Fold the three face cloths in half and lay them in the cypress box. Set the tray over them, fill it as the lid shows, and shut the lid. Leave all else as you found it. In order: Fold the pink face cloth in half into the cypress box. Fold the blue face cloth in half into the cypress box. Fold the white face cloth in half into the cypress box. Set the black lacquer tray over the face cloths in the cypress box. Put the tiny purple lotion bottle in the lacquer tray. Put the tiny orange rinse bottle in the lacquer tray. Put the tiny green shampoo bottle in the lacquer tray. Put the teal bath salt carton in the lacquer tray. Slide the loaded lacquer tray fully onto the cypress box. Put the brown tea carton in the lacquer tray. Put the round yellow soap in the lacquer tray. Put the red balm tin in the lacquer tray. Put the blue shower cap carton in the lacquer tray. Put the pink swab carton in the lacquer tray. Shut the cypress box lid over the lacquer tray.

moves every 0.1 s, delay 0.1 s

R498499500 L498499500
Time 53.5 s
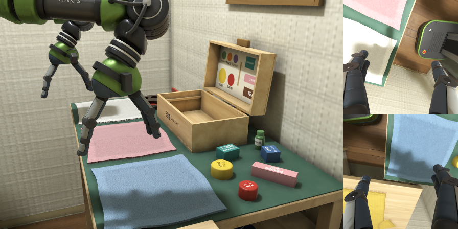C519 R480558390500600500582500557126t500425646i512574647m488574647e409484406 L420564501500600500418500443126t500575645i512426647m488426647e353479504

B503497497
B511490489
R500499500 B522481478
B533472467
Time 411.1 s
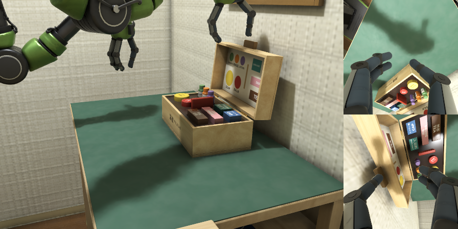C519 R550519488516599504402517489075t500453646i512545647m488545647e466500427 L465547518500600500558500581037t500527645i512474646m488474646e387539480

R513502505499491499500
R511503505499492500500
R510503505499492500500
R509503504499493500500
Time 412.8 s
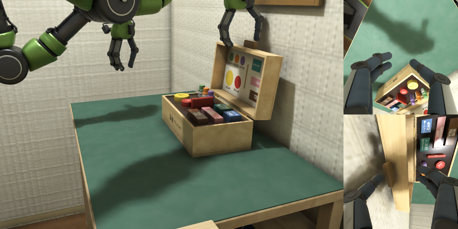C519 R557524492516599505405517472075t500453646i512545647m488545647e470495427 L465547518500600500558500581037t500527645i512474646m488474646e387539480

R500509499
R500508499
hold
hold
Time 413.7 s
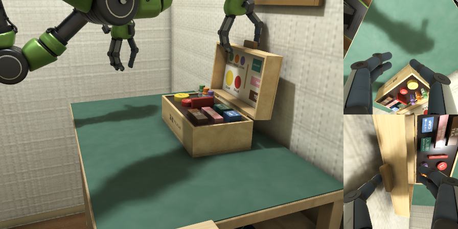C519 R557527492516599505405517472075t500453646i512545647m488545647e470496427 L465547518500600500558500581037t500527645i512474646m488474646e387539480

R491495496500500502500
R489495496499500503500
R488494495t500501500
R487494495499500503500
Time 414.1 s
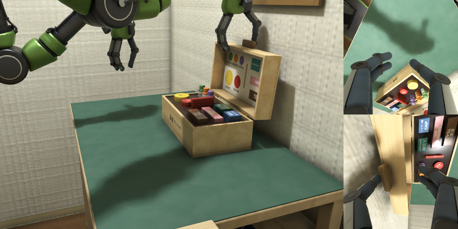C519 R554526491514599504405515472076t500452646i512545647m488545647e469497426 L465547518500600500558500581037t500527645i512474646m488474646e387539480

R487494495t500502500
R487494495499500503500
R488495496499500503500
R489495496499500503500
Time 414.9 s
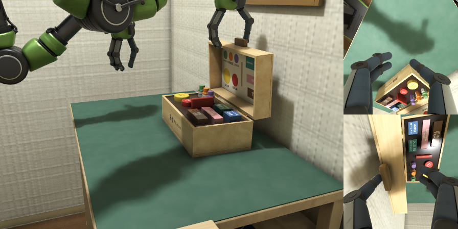C519 R548524489509600503404510472075t500453646i512545647m488545647e467499426 L465547518500600500558500581037t500527645i512474646m488474646e387539480

R496498498500500501500t500502499
hold
hold
Rt500501500
R499499499
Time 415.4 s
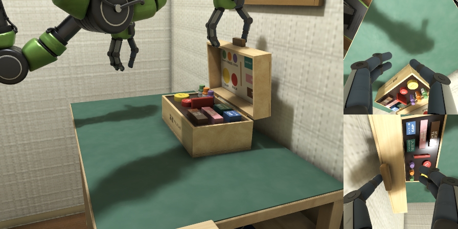C519 R547523489508600503404509472074t500454645i512545647m488545647e467499426 L465547518500600500558500581037t500527645i512474646m488474646e387539480

Rt500502501i500496500m500496500
R499499499500500499500t500501501i500488500m500488500
Ri500488500
R499499499500500498500i500488500m500488500
R499499499501500497500t500500499i500488500m500488500
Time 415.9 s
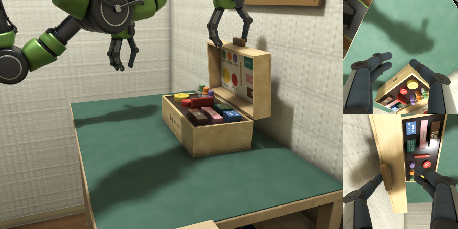C519 R547523489509600503404509472064t500454646i512535647m488535647e467499426 L465547518500600500558500581037t500527645i512474646m488474646e387539480

R499499499501500497500t500500499i500488500m500488500
R499499498501500497500i500488500m500488500
R499498498501500497500t500504500i500499499m500499499
R499499498501500497500t500509500i500498499m500498499
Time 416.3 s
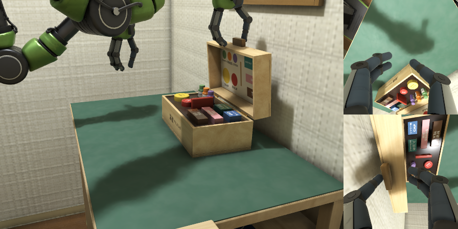C519 R547523489512599503405512472050t500454645i512522647m488522647e466501426 L465547518500600500558500581037t500527645i512474646m488474646e387539480

R498499499501500497500t500513499i500496498m500496498
R498499499501500497500t500512500
R498498499501500497500t500509499i500494499m500494499
R499498499501500497500t500507499i500495499m500494499
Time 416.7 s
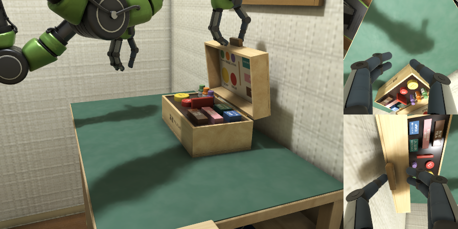C519 R547523489515599504405516472036t500466645i512519645m488519645e465503425 L465547518500600500558500581037t500527645i512474646m488474646e387539480

R499499499501500497500t500506499i500495500m500494500
R499499498501500496500t500506500i500495500m500495500
Rt500505500i500496500m500496500
R499498498501500497500t500505500i500495500m500496500
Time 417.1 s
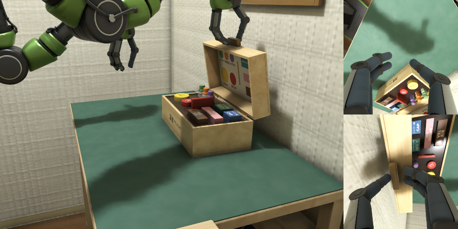C519 R547523489518598505406519473023t500472644i512513645m488513645e464504424 L465547518500600500558500581037t500527645i512474646m488474646e387539480

R499498499501500497500t500505499i500495499m500496499
R499498499501500497500t500505499m500496499
R499499499501500497500t500505499i500496500m500496500
Ri500497500
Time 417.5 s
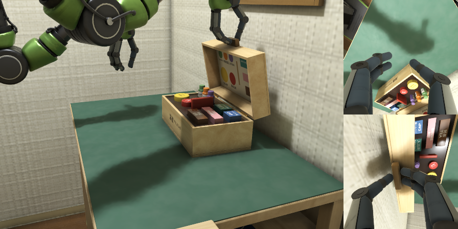C519 R547523489522597506407523473013t500477644i512508644m488508644e462506424 L465547518500600500558500581037t500527645i512474646m488474646e387539480

Rt500503500i500497500m500497500
R499499498500500499500t500504500i500497500m500497500
Rm500497499
hold
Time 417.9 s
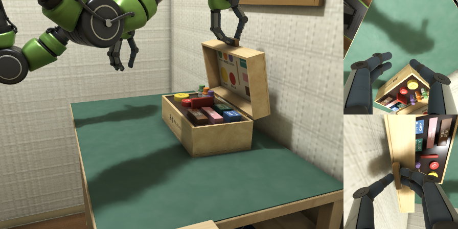C519 R547522489523597506407524473011t500478644i512506645m488506645e462506424 L465547518500600500558500581037t500527645i512474646m488474646e387539480

Rt500502500i500498500m500498500
Rt500501500i500499500m500499500
Rt500499500
R499500499i500500501m500500501
Rt500499500
hold
R498499499501500499500 L498499500
R495499497501500498500i500509500m500509500 L497499501500499500500
R493499496501500497500i500501500m500501500 L495499503
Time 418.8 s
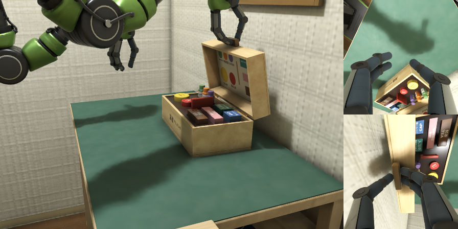C519 R547523489523597506407524473013t500476645i512507647m488507646e462507423 L465547518500600500558500581037t500527645i512474646m488474646e387539480

R490499496501500496500t500506501i500509500m500509500 L493498504500498500500
R489500496501500496500t500508501 L491498506500498500500
R488500496502500495500t500508501 L490498507500497500500
R487501495502500495500t500506500 L489498508500497500500
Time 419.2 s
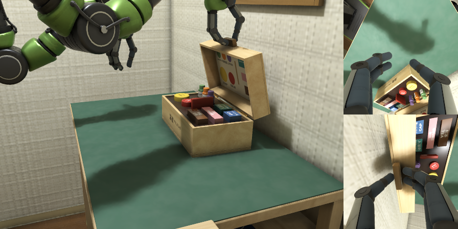C519 R545523488527596508408528473017t500480646i512514647m488514646e459510422 L463547520500600500557500582037t500527645i512474646m488474646e386540480

R487502495502500494500 L489498508500496500500
R486502495502500494500 L488497509500496500500
R486502495502500494500t500501499 L487497510501496500500
R485503495502500494500t500500499 L486497510501496500500
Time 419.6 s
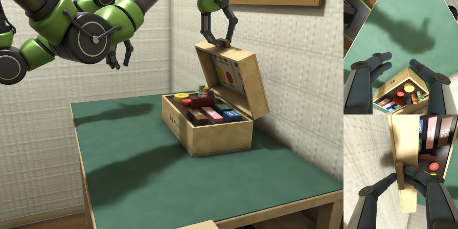C519 R542523487532594510410534474015t500485646i512517647m488517646e455515420 L460547522500600500554500584037t500527645i512474646m488474646e385540480

R484503495502500493500 L486497510500496500500
R484504494502500493500t500499500 L486498511500496500500
R484504494502500493500t500499500 L486497511500496500500
R484505494502500493500t500499500 L486498511500496500500
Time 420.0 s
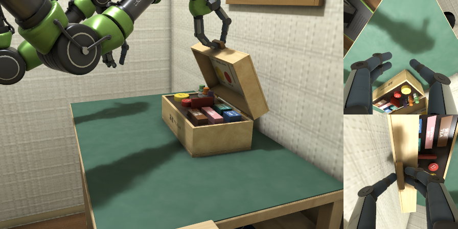C519 R537524486539591512412540474016t500484645i512517647m488517646e450520417 L456546526500600500550500587037t500527645i512474646m488474646e383540480

R483506494502500492500t500499500 L486497511500496500500
R483506494502500492500t500499500 L487497510500496500500
R483506494502500492500 L487497510501496500500
R482507494502500492500 L488498509501496500500
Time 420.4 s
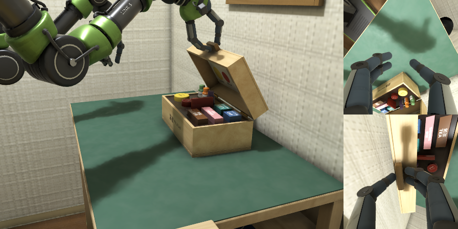C519 R533526484546588513416548475017t500482646i512517647m488517646e444525412 L452545530500600500546500589037t500527645i512474646m488474646e382540480

R482508494502500492500 L488498509501496500500
R483509493503500492500 L489498509500497500500
R483509494503500491500 L490498508500497500500
R483510494503500491500 L491498507
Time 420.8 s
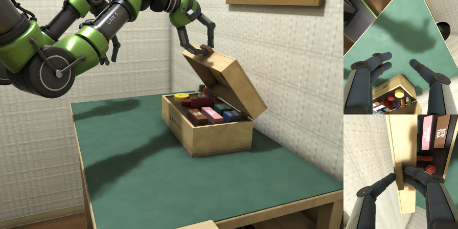C519 R528528483553583515420555476018t500482646i512517647m488517646e438529408 L449545533500600500543500590037t500527645i512474646m488474646e381540480

R483510494503500491500 L492498505500498500500
R483510494503500492500 L494498504
R483511494502500492500
R484511494502500491500
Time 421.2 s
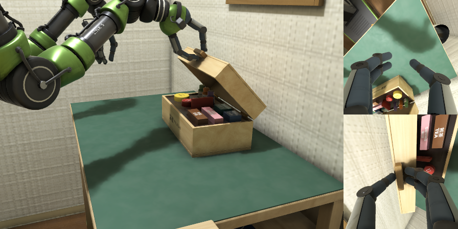C519 R523531482561578518426563478018t500482646i512517647m488517646e431533402 L446545535500600500541500591037t500527645i512474646m488474646e381540480

R484512494502500491500 L499499499
R484513494503500491500
R484513494503500491500
R484513495503500491500
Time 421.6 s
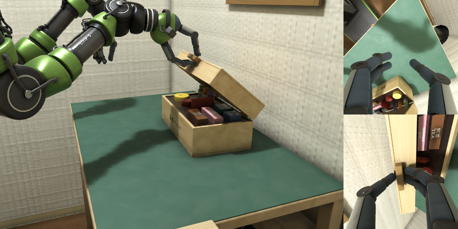C519 R518535480568571519432570480018t500482646i512517647m488517646e426536396 L446545536500600500540500592037t500527645i512474646m488474646e381540480

R485513495503500491500
R486514495503500492500
R487515495502500492500
R487515495502500492500
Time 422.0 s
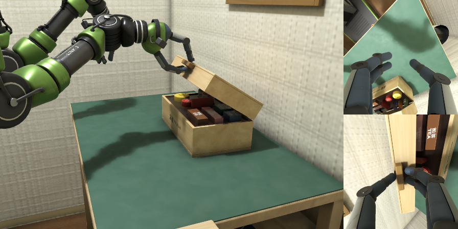C519 R514539479574564522439577482018t500482646i512517647m488517646e421538390 L446545535500600500540500592037t500527645i512474646m488474646e381540480

R488514496502500491500
R488514496503500491500
R489515496503500492500
R489515496503500492500
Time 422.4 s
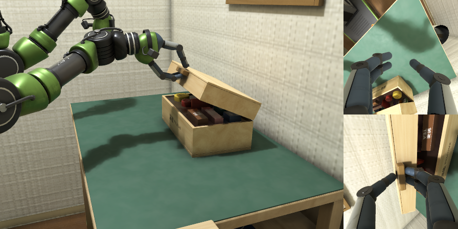C519 R510543478579557523446582484018t500482646i512517647m488517646e418539386 L446545535500600500540500591037t500527645i512474646m488474646e381540480

R490515496502500492500
R490514497502500492500
R491514497502500493500
R492514497502500493500
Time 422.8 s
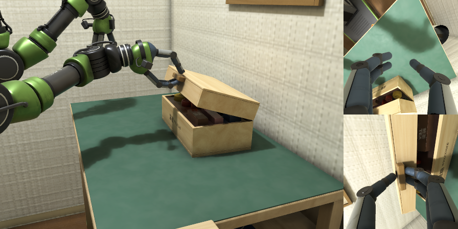C519 R507549477584548524454588487018t500482646i512517647m488517646e416540382 L446545535500600500540500592037t500527645i512474646m488474646e381540480

R492514497502500493500
R493513497502500493500
R493513497502500494500
R494512497502500494500
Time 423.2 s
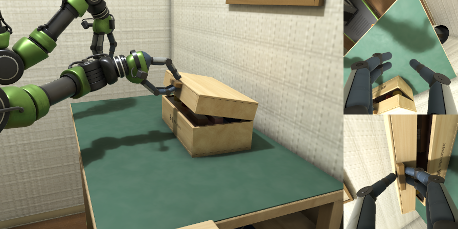C519 R505552476587542525460591488018t500482646i512517647m488517646e415540381 L446545535500600500540500592037t500527645i512474646m488474646e381540480

R494512498502500494500
R495511498502500494500
R495511498501499495500
R496509498501499495500
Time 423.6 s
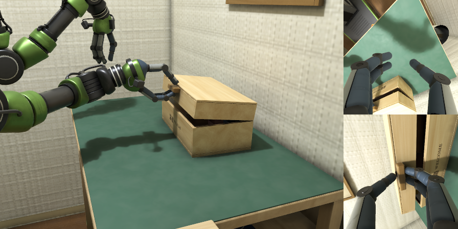C519 R504556476590536526465593490018t500482646i512517647m488517646e415540381 L446545535500600500540500592037t500527645i512474646m488474646e381540480

R496509498501500496500
R497507499501500497500
R498504499501500498500
hold
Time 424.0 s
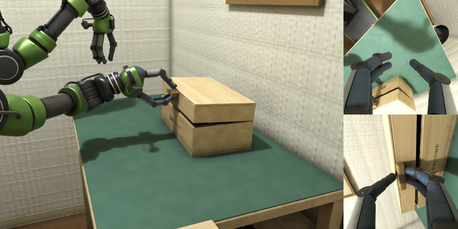C519 R503559476591532526470595491018t500482646i512517647m488517646e415540381 L446545535500600500540500592037t500527645i512474646m488474646e381540480

R499500499
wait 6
R499500499
R499501499
R499502499500500499500
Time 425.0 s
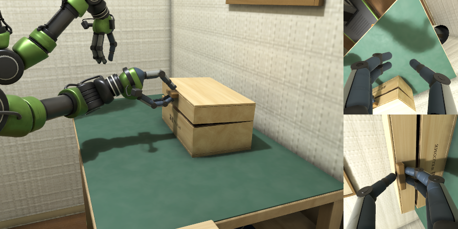C519 R502560476591531527471595491018t500482646i512517647m488517646e415540381 L446545535500600500540500591037t500527645i512474646m488474646e381540480

R499503499
R498504498501500498500
R498504498
R498505498501500498500
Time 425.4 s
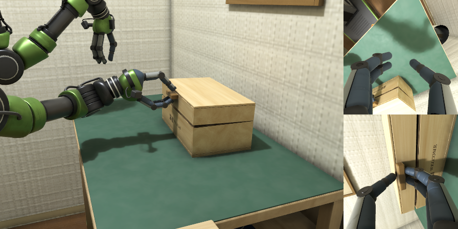C519 R502561475592529527472596491018t500482646i512517647m488517646e415540381 L446545535500600500540500592037t500527645i512474646m488474646e381540480

R498504499
R498505499
R498505499501500499500
R498504499501500498500
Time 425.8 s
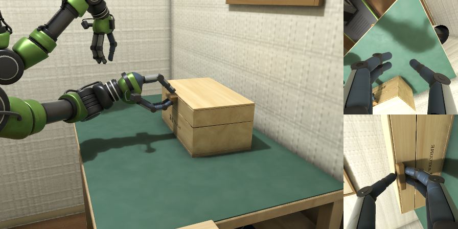C519 R502563475592528527473596492018t500482646i512517647m488517646e415540382 L446545535500600500540500592037t500527645i512474646m488474646e381540480

R498504499
R498503499
R498503498
hold
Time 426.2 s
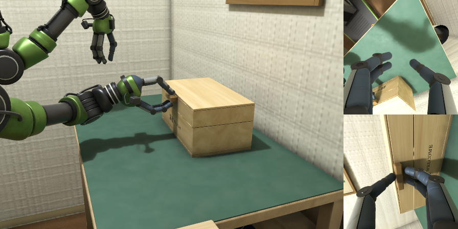C519 R501564475593526527475596493018t500481646i512517647m488517646e415540382 L446545535500600500540500591037t500527645i512474646m488474646e381540480

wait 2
R500500499t500502499 L500499498
Rt500503499
hold
Rt500499499i500505500m500505500 L499499499
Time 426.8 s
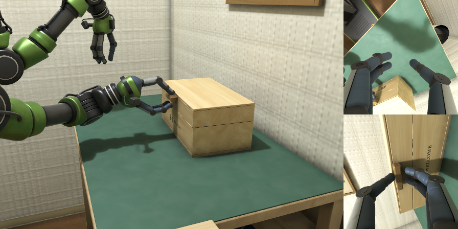C519 R501564475593526527475597493020t500480646i512517647m488517646e415540382 L446545535500600500540500591037t500527645i512474646m488474646e381540480

Rt500489499i500513500m500513500
Rt500477499i500521500m500521500
Rt500471499i500526500m500526500
Rt500479500i500521500m500521500
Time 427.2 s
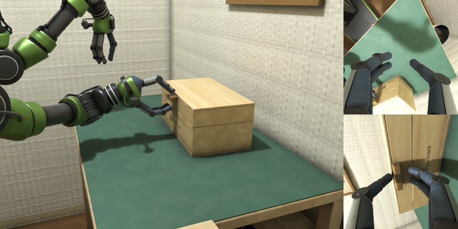C519 R501564475593526527475596493041t500470645i512528647m488528647e415540382 L446545535500600500540500591037t500527645i512474646m488474646e381540480

hold
Rt500497501
hold
R498499499
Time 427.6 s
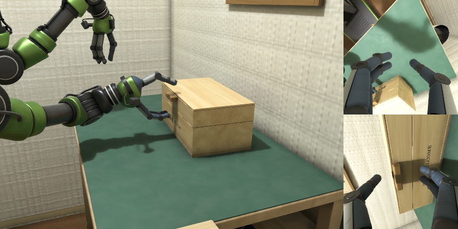C519 R501564475593526527475596493081t500450646i512548647m488548647e415540382 L446544535500600500540500592037t500527645i512474646m488474646e381540480

R495499498
R492499496
R488498495
R485498494
R482497493
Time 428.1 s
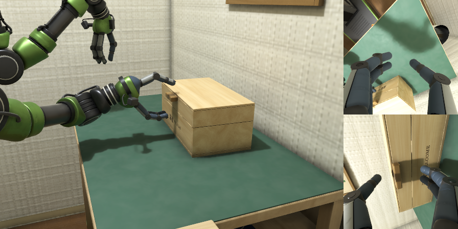C519 R499564474593526527475596493082t500450646i512549647m488549647e414540380 L446545535500600500540500591037t500527645i512474646m488474646e381540480

R480496492
R480493490499500502500
R479491489499500504500
R480488486498500505500
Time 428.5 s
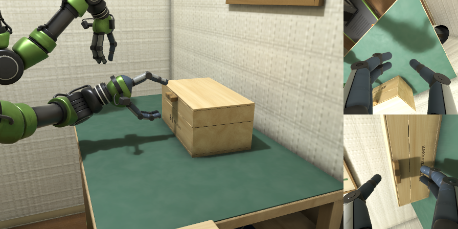C519 R494563472592527527474596492082t500450646i512549647m488549647e413540377 L446545535500600500540500592037t500527645i512474646m488474646e381540480

R480486484499500505500
R481484482498500506500
R482482481498500506500
R483481481498500507500
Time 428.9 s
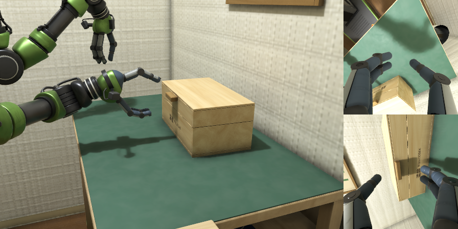C519 R488560468591532527469595491082t500450646i512549647m488549647e411540370 L446545535500600500540500591037t500527645i512474646m488474646e381540480

R485481481498500507500
R486481481498500508500
R488480481498500508500
R489480481498500508500
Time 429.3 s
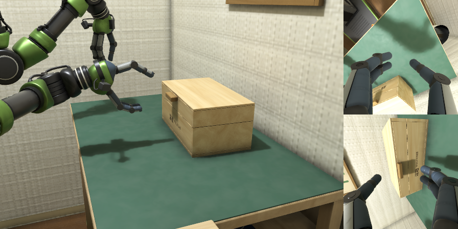C519 R483554463588540526462592489082t500450646i512549647m488549647e409540362 L446544535500600500540500592037t500527645i512474646m488474646e381540480

R490480482498500508500
R491480483498500507500
R492481484498500507500
R494482485498500506500
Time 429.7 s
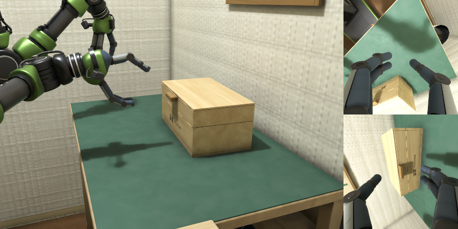C519 R480548457584548525454588487082t500450646i512549647m488549647e408539356 L446544535500600500540500591037t500527645i512474646m488474646e381540480

R495484486498500505500
R496486487498500505500
R497488489
R498492492499500503500
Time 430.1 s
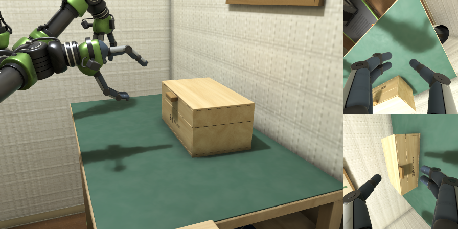C519 R479543453581554524448584485082t500450646i512549647m488549647e408538353 L446544535500600500540500592037t500527645i512474646m488474646e381540480

hold
R499497498
hold
hold
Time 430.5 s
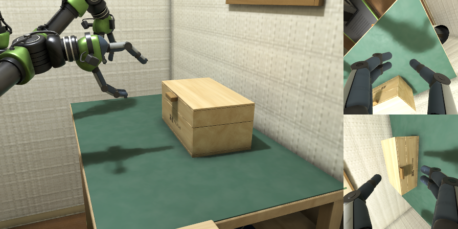C519 R478542451579556524446583484082t500450646i512549647m488549647e407538351 L446544535500600500540500591037t500527645i512474646m488474646e381540480

hold
hold
hold
hold
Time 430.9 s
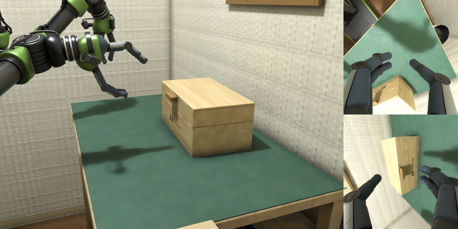C519 R478541451579556523446583484082t500450646i512549647m488549647e407538352 L446544535500600500540500591037t500527645i512474646m488474646e381540480

hold
hold
hold
hold
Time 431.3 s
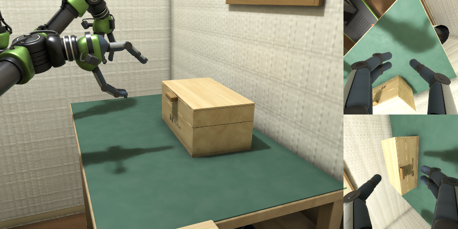C519 R478541451579556523446583484082t500450646i512549647m488549647e407538352 L446544535500600500540500591037t500527645i512474646m488474646e381540480

done
